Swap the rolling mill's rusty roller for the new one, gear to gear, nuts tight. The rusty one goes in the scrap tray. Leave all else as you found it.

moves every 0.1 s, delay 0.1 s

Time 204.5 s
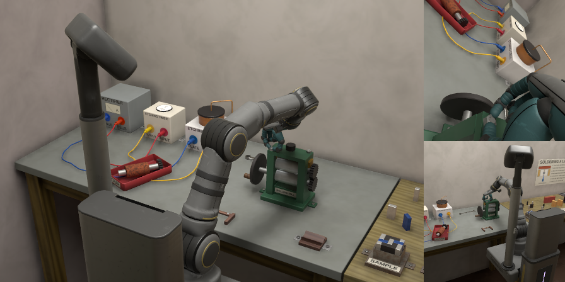C527 R545698631500600500449500586003t513528591i516548592m506537553e507650554

R503501499500554500500
R503501498500553500500
R504501498500550500500t511522485m500501499
R505501498501544500500
R505501498501531500500
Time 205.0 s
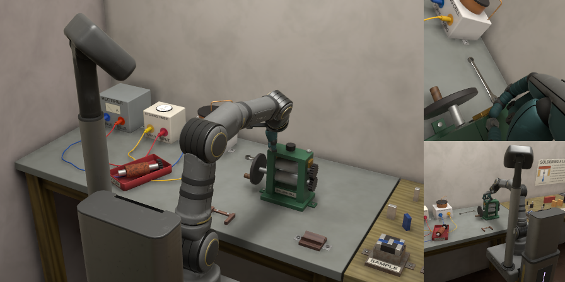C527 R544698631500600500512500599002t507528590i516548592m506537553e496645543

hold
hold
R507500497t507522486
hold
hold
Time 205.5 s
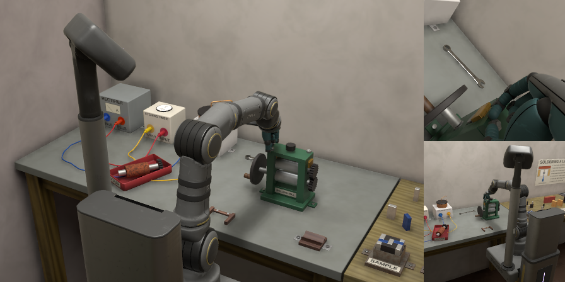C527 R543698632500600501544499590001t511528590i517545591m506538552e494644540

Rt507520487i503484486m500500501
Rt505511494i501494494m500499504
Rt504499500i499507500m500499508
Rt504494502i498512501
Rt503493502i497513501m500500505
Rt502493502i497508501m500500503
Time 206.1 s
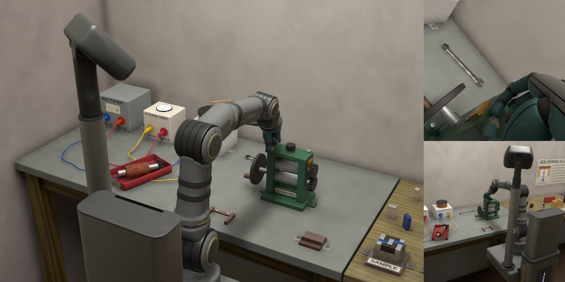C527 R545698631500600501545499590007t514525591i516553591m506537560e494644540

Rt501498499i499502500
Rt500501499
R500498500i500499500
R500494500
R500490500
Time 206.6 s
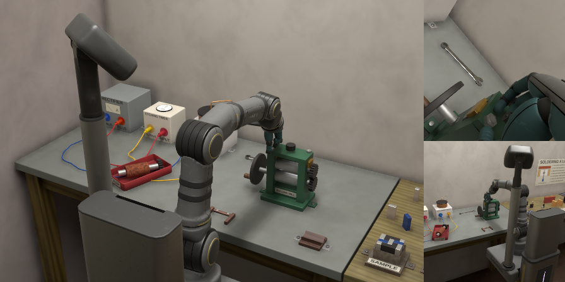C527 R545698631500600501544500590012t515522591i514557591m506537562e494644540

R501487500
R501488500
R501492500
hold
hold
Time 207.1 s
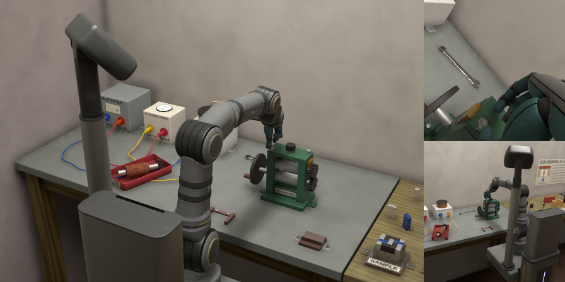C527 R545694631500600501544500590012t515523591i514557591m506537562e494644540

hold
R501500500500493500500
R501500500500485500500
R501500500500478500500
R501501501500476500500
R500501501500476500500
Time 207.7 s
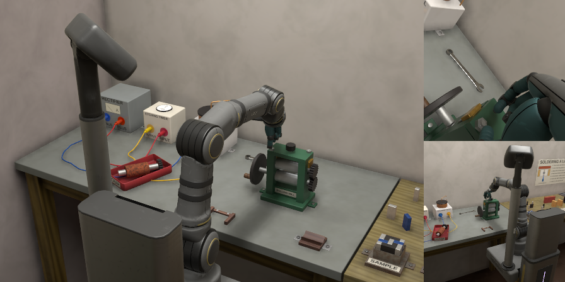C527 R545694631500600500533500594012t515523591i514557591m506537562e495644541

R501501501500476500500
R500501500500476500500
R501500500500476500500
R500501500500476500500
R501501501500476501500
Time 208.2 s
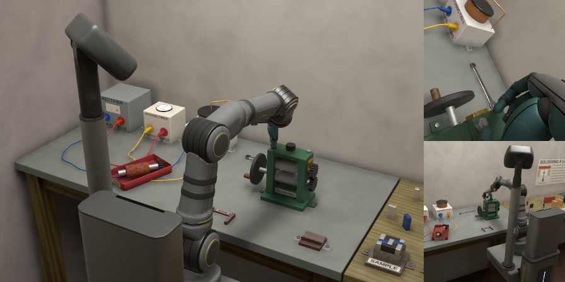C527 R545694631500600500499500600012t515523591i514557591m506537562e498645545

R500501501500476501500
R501501500500476501500
R500502500500476500500
R500502500500477500500
R500502501500477500500
